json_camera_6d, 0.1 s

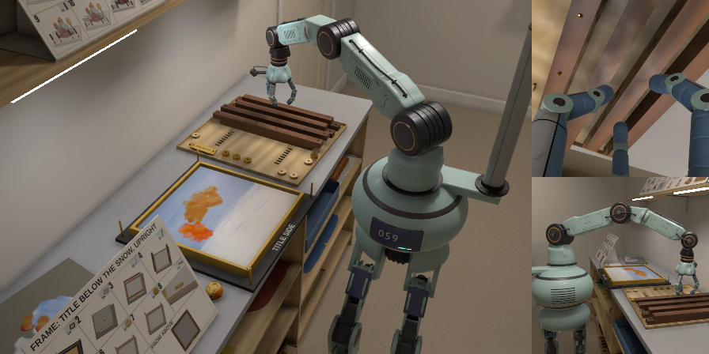R 43 -281 2096, -1 81 58, 47 -51 72, 51, tips 0 -17 147, 36 21 146, -36 21 147. Base. Camera 1110, 1 -81 -59
{"arm": {"position": [0.043, -0.281, 2.096], "rotation": [-0.883, -0.283, 0.375, 0.470, -0.507, 0.723], "gripper": 0.051, "thumb": [0.000, -0.017, 0.147], "index": [0.036, 0.021, 0.146], "middle": [-0.036, 0.021, 0.147]}, "base": [0.000, 0.000, 0.000]}

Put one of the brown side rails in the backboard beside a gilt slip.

{"arm": {"position": [0.043, -0.280, 2.094], "rotation": [-0.883, -0.284, 0.375, 0.470, -0.507, 0.723], "gripper": 0.051, "thumb": [0.000, -0.017, 0.147], "index": [0.036, 0.021, 0.147], "middle": [-0.036, 0.021, 0.147]}, "base": [-0.049, 0.000, 0.000]}
